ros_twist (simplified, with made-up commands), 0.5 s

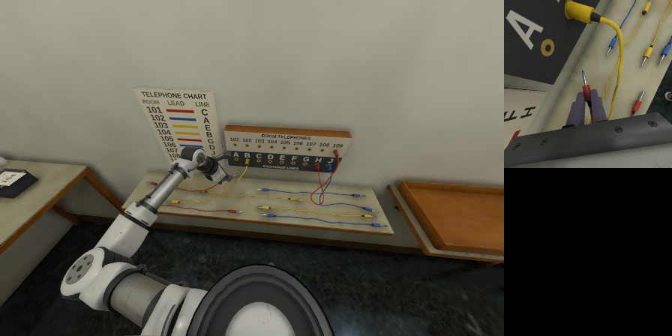R 736 168 111, 37 -36 -86, -77 -64 -6, 12. Base. Camera 251 8 682, 70 7 -71, 10 -99 0

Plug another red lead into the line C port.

twist: {linear: {x: -0.077, y: -0.052, z: 0.128}, angular: {x: -0.04, y: 0.01, z: 0.67}}
gripper: {position: 0.000}
cmd_vel: {linear: {x: 0.000, y: 0.000}, angular: {z: 0.000}}
